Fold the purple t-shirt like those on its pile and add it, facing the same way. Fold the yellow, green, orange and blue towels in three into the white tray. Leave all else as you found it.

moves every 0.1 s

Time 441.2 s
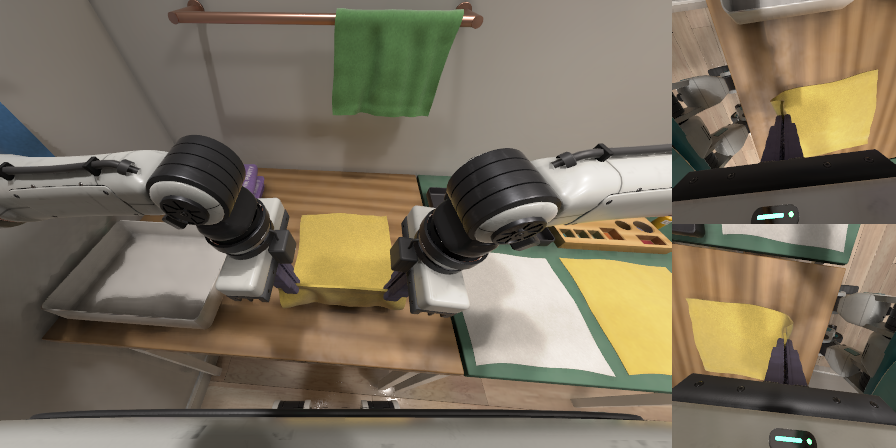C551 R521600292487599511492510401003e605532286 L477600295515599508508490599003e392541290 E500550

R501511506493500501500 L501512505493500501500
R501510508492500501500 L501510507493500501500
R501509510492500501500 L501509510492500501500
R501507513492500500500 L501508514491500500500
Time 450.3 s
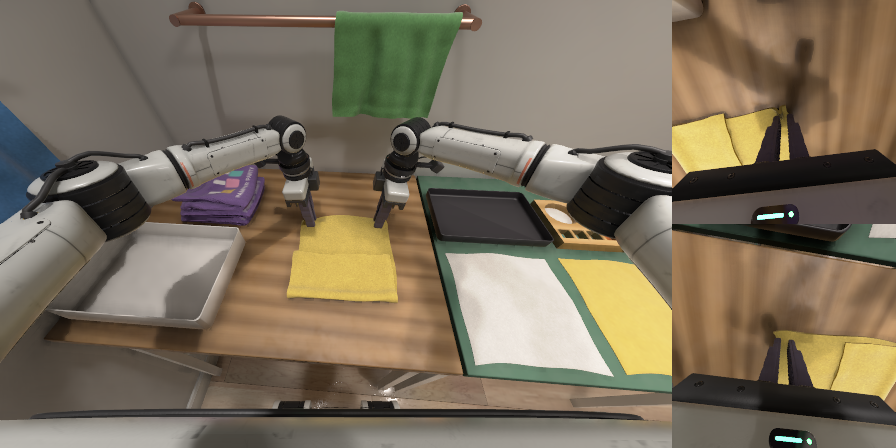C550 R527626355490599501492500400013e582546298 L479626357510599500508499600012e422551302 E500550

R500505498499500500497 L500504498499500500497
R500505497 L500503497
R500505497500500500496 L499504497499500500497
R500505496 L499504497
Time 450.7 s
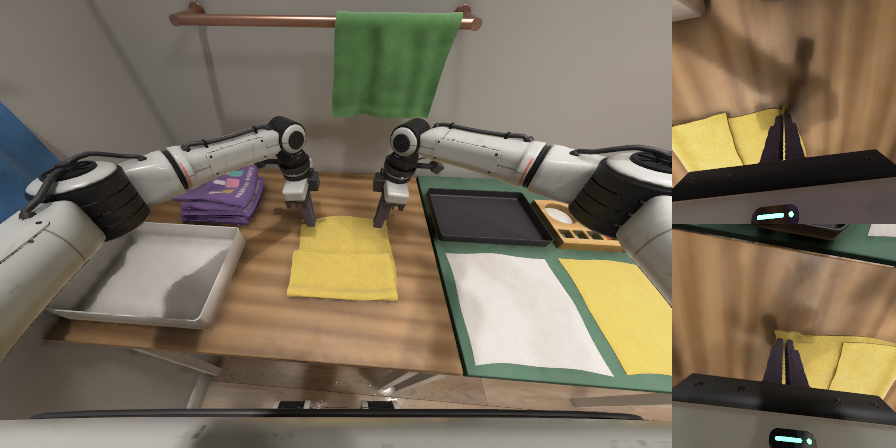C550 R527626355490599502492501400005e583546298 L479626356511599499508500600004e422551302 E500550

R501505497499500500497 L499504497
R501505497 L499504497
R501505498
R501505497 L499504497
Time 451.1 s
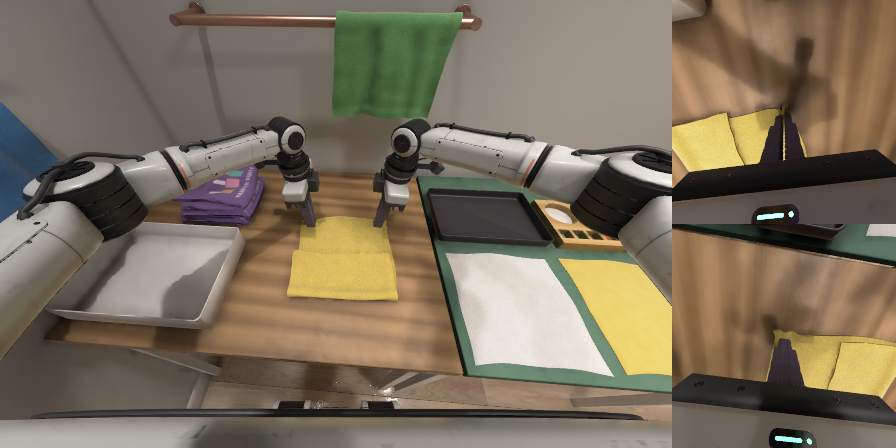C550 R527626354490599502492501400000e583546298 L479626355511599499508500600004e421551301 E500550

hold
R501505497 L499505498
hold
L499504498
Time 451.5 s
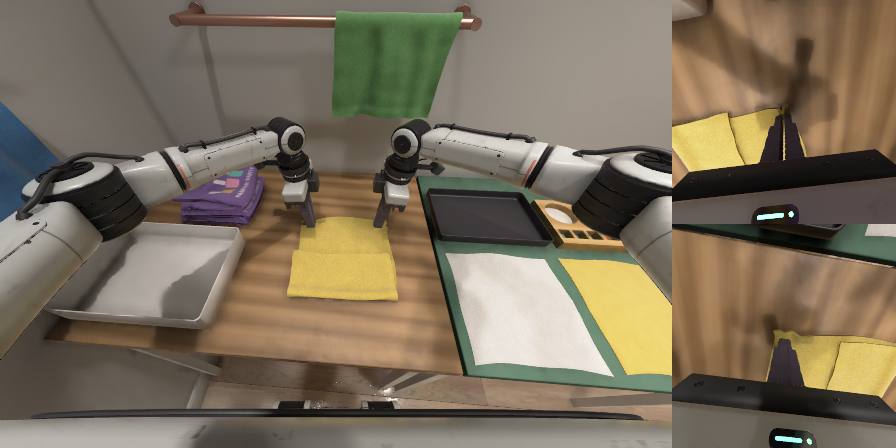C550 R527626354490599502492501400000e583546298 L479626355511599500508500600004e421551301 E500550

R501504498499501500500
hold
R501505499
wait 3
R501502499
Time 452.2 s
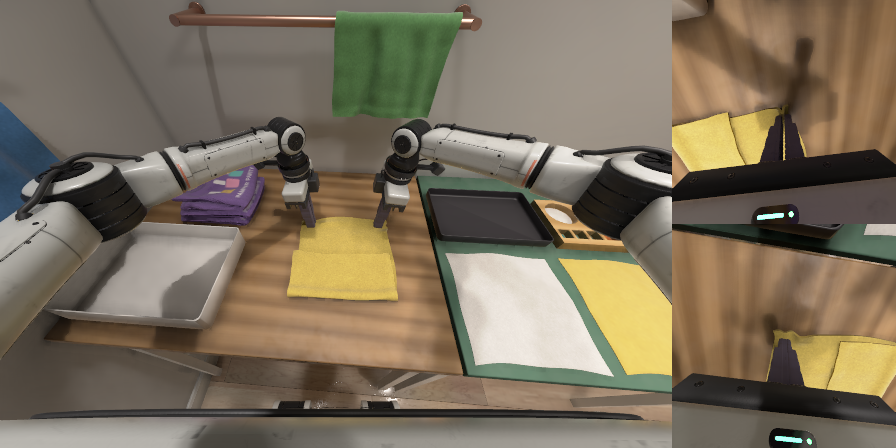C550 R527626354489599502492501400000e584546298 L479626355511599499508500600004e421551301 E500550

R501499499
R502497499499500500500
R502495500499500500506
R501495501
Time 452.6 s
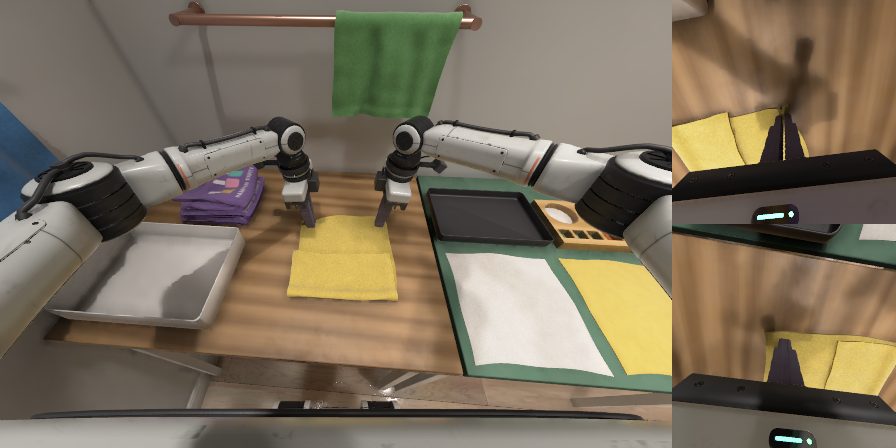C550 R527624353490599500492500400000e584546298 L479626355511599499508500600004e421551301 E500550

R500495501500500500524
R501496501
R502497502499500500517
R501498502
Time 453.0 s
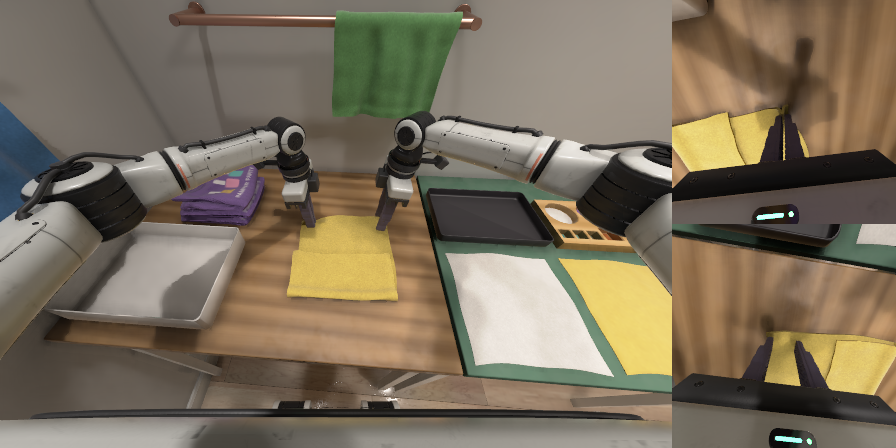C550 R528623354489599500492499400040e584545298 L479626355511599499508500600004e421551301 E500550

R500498502
hold
R500500501
hold
hold
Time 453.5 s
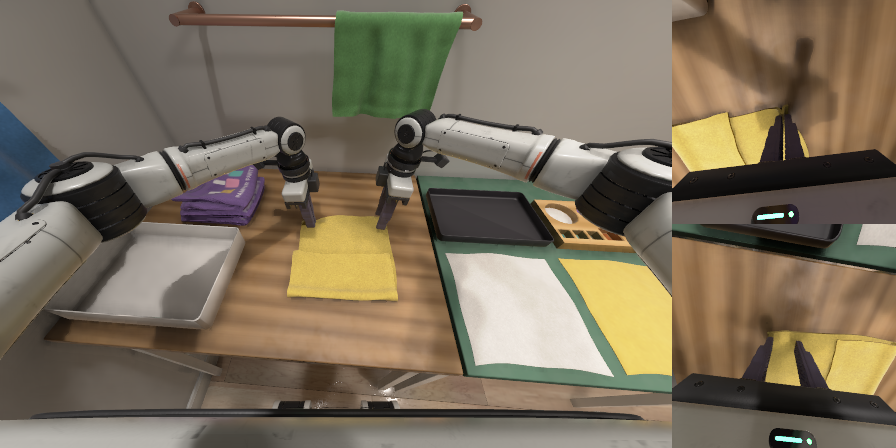C550 R528622354489599500492499400040e583545298 L479626355511599499508500600004e421551301 E500550

R499502501500500499500
R498503502500500498500
R498504503500500497500
R499505503500500497500
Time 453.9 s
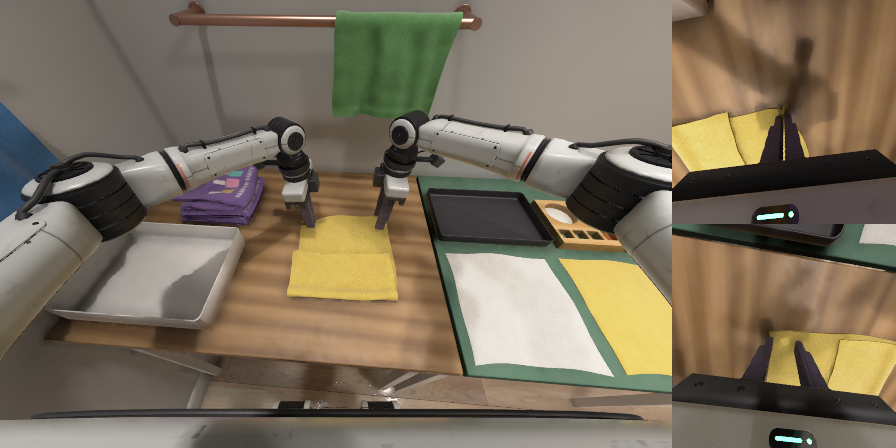C550 R527623355493600500492499400040e581545299 L479626355511599499508500600004e421551301 E500550

R499505502500500497500
R499506502
R499505502
R499505501
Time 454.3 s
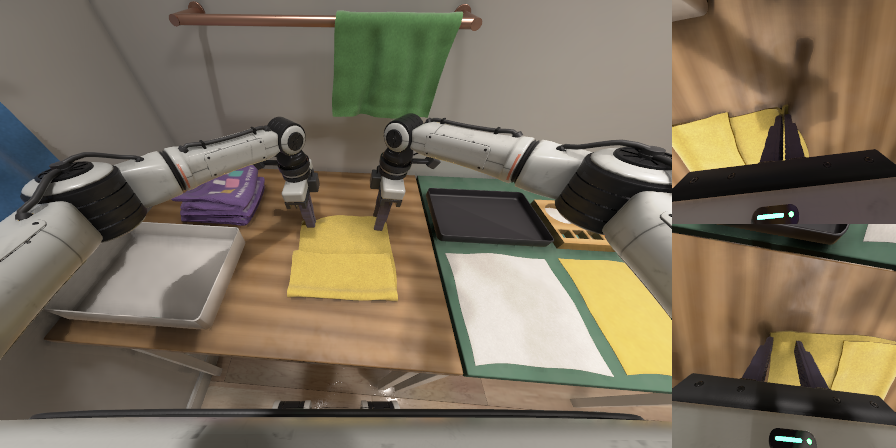C551 R527625356495600500492499400040e578546299 L479626355511599499508500600004e421551301 E500550

hold
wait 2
R500502500
R500503500
R500503500
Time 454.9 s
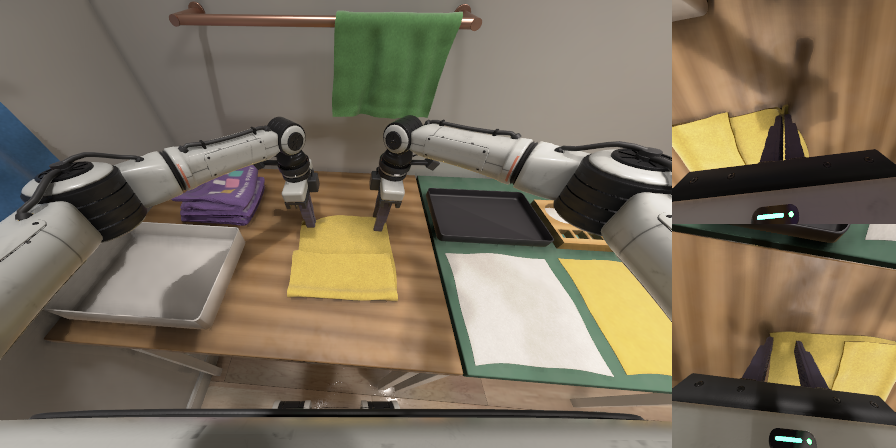C550 R527626356495600500492499400040e578546300 L479626355511599499508500600004e421551301 E500550

R500503500
R500504500
hold
R500505500
hold
hold
R500504500
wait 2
R500504500500500500495
R500505499
R500505498500500500490
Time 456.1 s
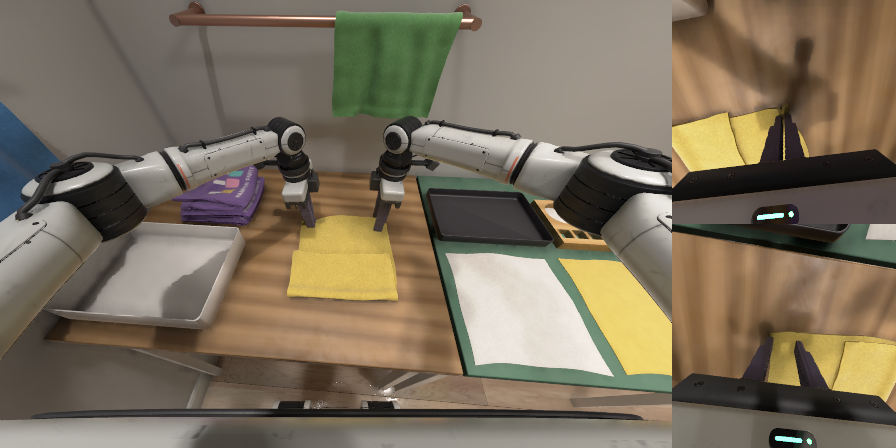C550 R527626356495600500492500400039e578546300 L479626355511599499508500600004e421551301 E500550

R500504497499500500490
R500505498499500500496
R500505498
R500505497500500500496
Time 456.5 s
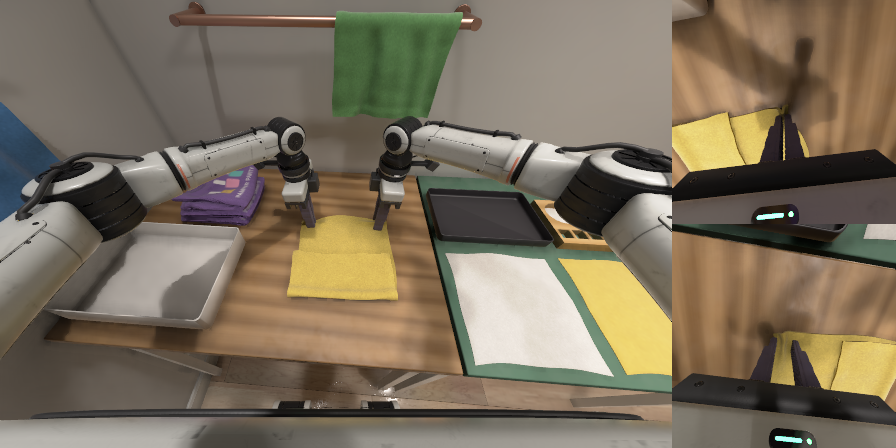C550 R527626355495600500492499400027e579546300 L479626355511599499508500600004e421551301 E500550

R500505497
R500505497500500500496
R500505497
R500505497499500500496
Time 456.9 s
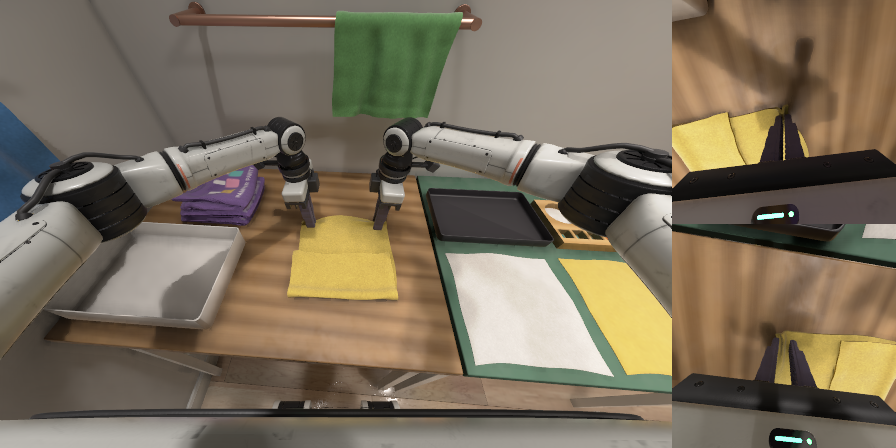C550 R526626354495600501492500400016e580546299 L479626355511599499508500600004e421551301 E500550

R500505496
R500505497499500500495
R500505497
R500506497499500500497
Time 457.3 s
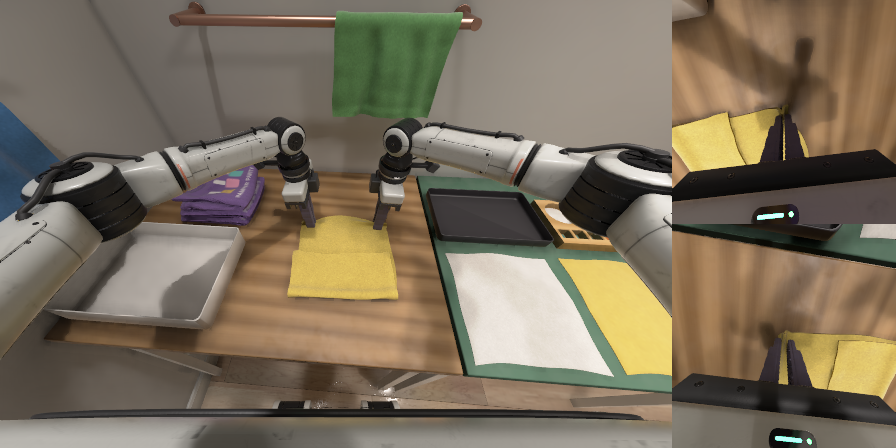C550 R526626354495600500492500400009e580546299 L479626355511599499508500600004e421551301 E500550

R500505496
R500505496499500500497
R501506496
hold
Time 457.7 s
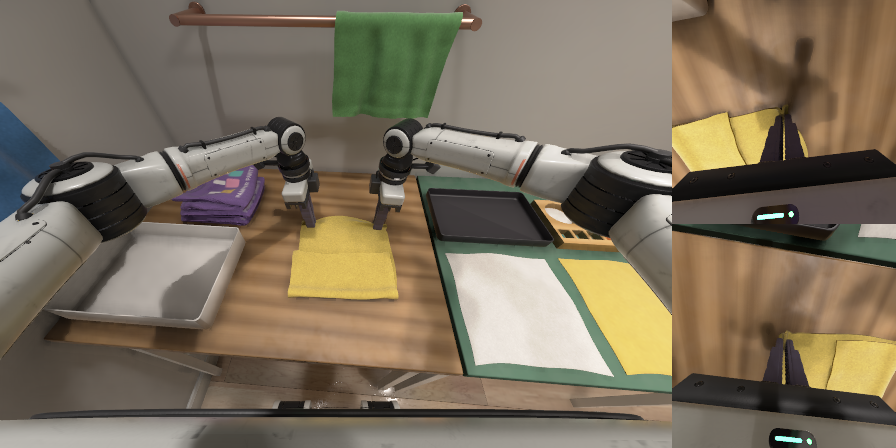C550 R526626353495600500492500400006e581546299 L479626355511599499508500600004e421551301 E500550

R500505496
R500506496
R501506497499500500490
hold
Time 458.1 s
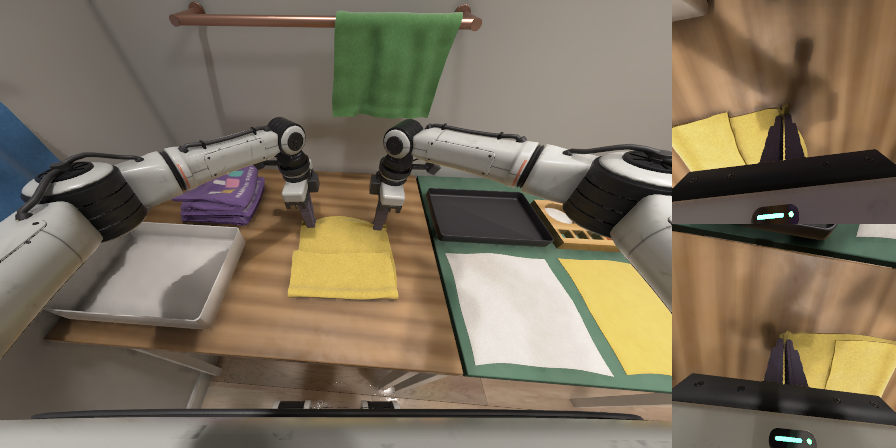C550 R526626352495600500492500400004e581546299 L479626355511599499508500600004e421551301 E500550

hold
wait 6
R500499495501500500500 L499498496501500500500
R500493493503500500500 L499492494503500500500
R500488492504499500500 L499487493504500500500
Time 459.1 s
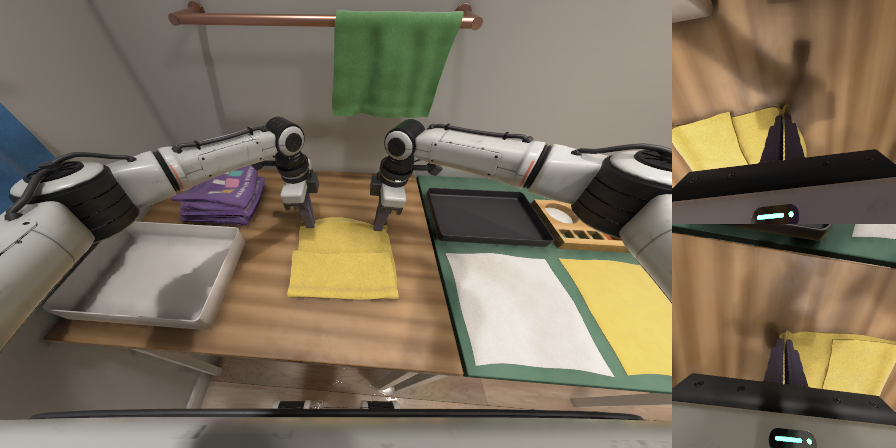C551 R526625350495600503492502400004e584545298 L479624353511599502508497600004e418550300 E500550

R500486491504499501500 L500485492504500500500
R500486491505500501500 L500486490504500499500
R500486490505500500500 L500486489505500499500
R499486487504500500500 L499486487505500500500
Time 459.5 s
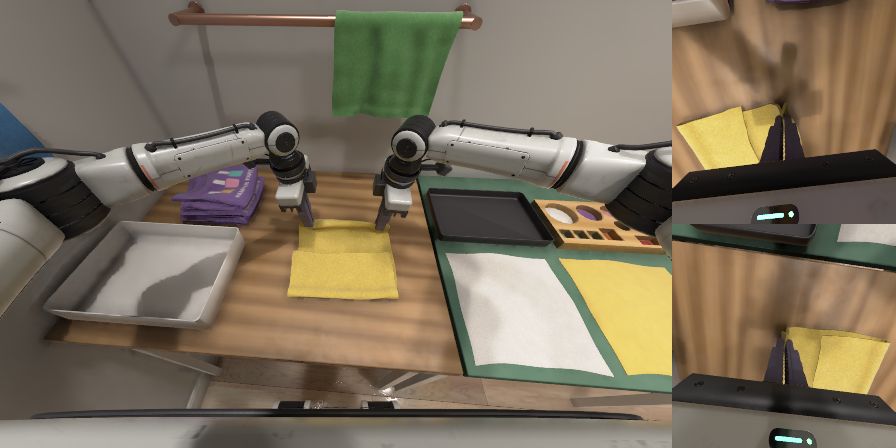C551 R526618346494599510492510401004e590542295 L479618349512599509508490599004e410548299 E500550

R499487485504500500500 L499487485504500500500
R499488483505500500500 L499489483504500499500
R499489482505500500500 L499490482505500499500
R499490481505499500500 L499491481505500500500
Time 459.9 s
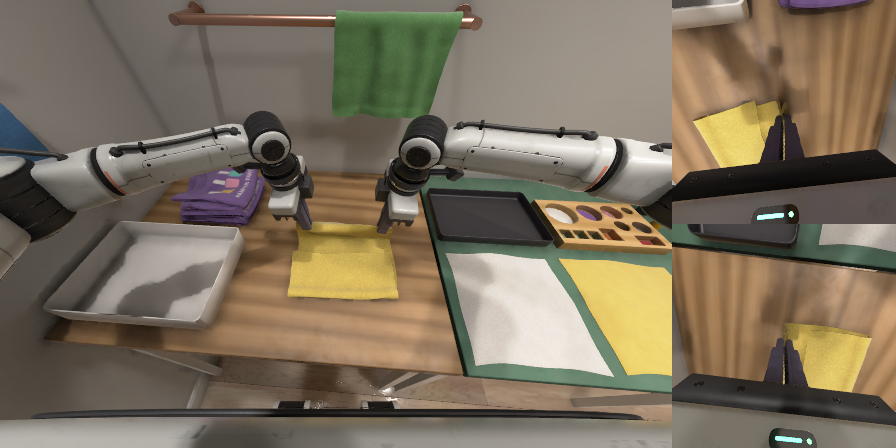C551 R526613339494598518492517402004e596540292 L478612342512598517508482598004e403546296 E500550

R500492480505499501500 L499492480505500500500
R500495479505500501500 L499494479505500499500
R499497478505500500500 L499497478505500499500
R498499477505500500500e508496495 L499500477505500500500
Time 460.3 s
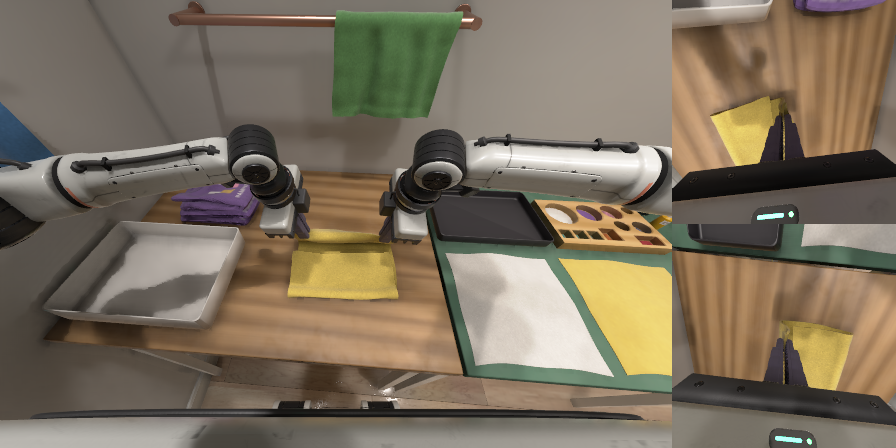C551 R525610329493596526492526404004e601539289 L478609332513596526508473596004e397545293 E500550

R499501478506500500500 L499501478505500500500e490498495
R499502479506500500500 L499502479505500499500
R499502479505499500500 L499503479505500500500
R500506480505499500500 L499507480505501500500
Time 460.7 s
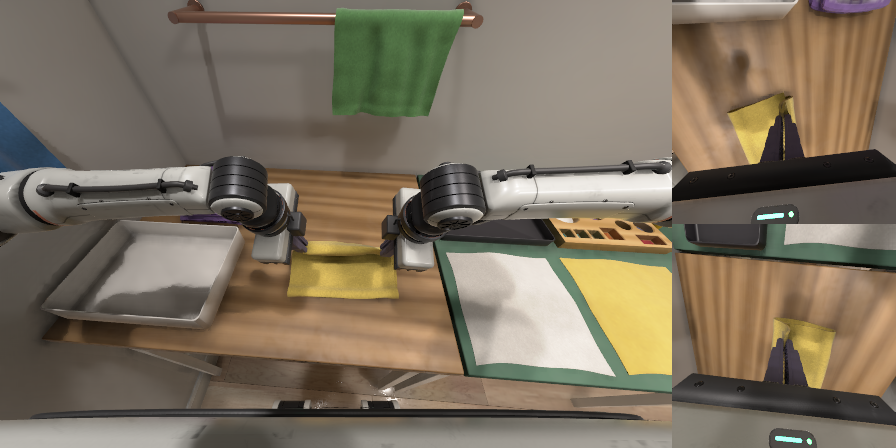C551 R525610320493594535493534406004e604538287 L478609323514593534507465593004e394545291 E500550

R500509482505500500500 L498509482505500500500
R499511484505500500500 L499510484505500499500
R499511486506499500500 L499512485505500499500
R499512487506499500500 L499513488505500500500
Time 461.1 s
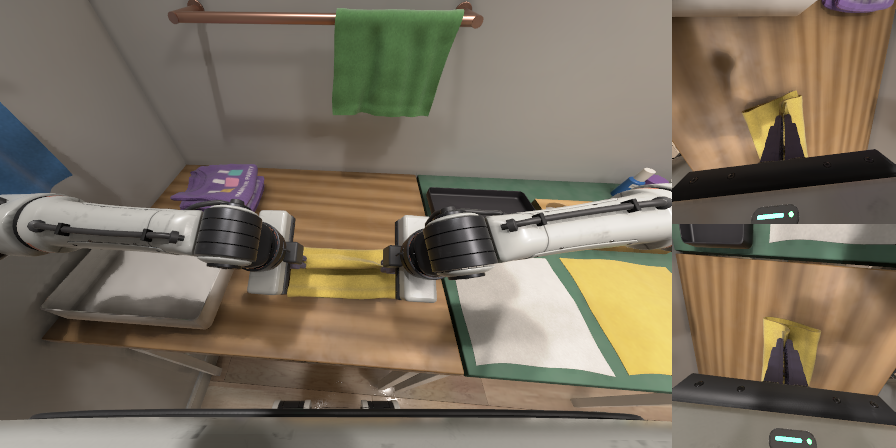C551 R525614312492590542493542409004e604542286 L477614315515590541507457590004e392549289 E500550

R499513489505500500500 L500513490505500500500
R500514492505500500500 L500513491504500499500
R500513494505500500500 L500513493504501499500
R500507496 L500508496
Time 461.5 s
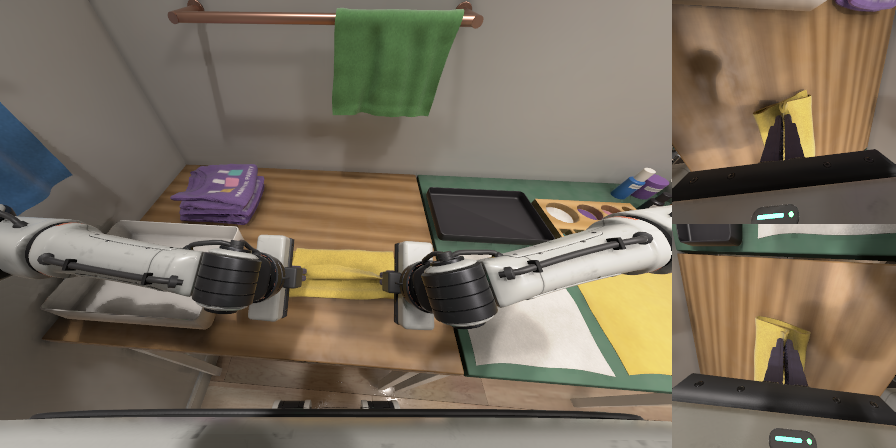C551 R524620308492587549493549413004e603548287 L477620311516586548507451587004e391555287 E500550

hold
hold
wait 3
R500501500
R500500500500500501526 L500500500500500500526
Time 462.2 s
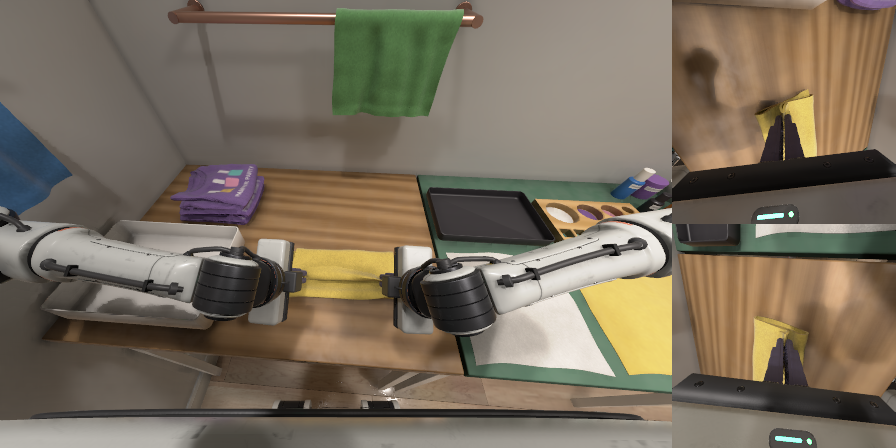C551 R524621308492586550493549413004e602549287 L477620311516586548507451587004e391555287 E500550

R500498501 L500498501
R500498501499500500540 L500498502499499501540
R500500501496500499540 L500501503496499501540
R500501502494500500533 L500502503494500501536
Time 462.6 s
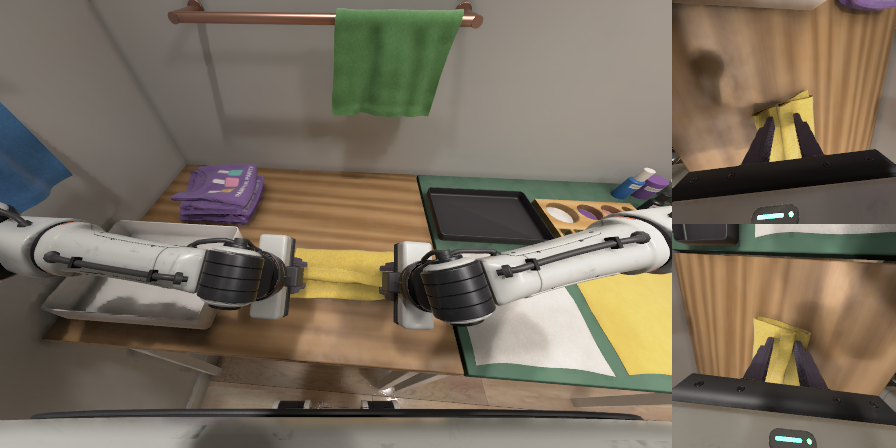C551 R524620309492588546493545411044e603548287 L477620312515588544507454589043e392554288 E500550

R499500502493500500500 L500500502493500501500
R500500501493500500500 L500500502492500501500
R499500501492500500500e502491501 L500500502492500501500
R500500501492500500500 L501499501492499501500
